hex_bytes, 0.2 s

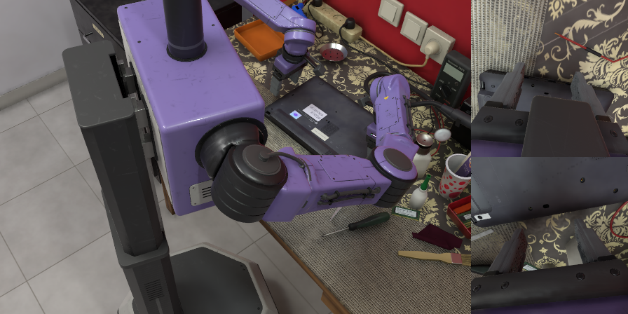R 378 1055 850, 11 98 -14, 76 1 65, 69. L 138 1055 1128, -12 98 13, 75 1 66, 70. Base. Camera 1096, 0 78 63, 100 1 0

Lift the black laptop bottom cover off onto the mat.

82F7FF85880080080042D7DB80785B7DC8047FA40F800800800
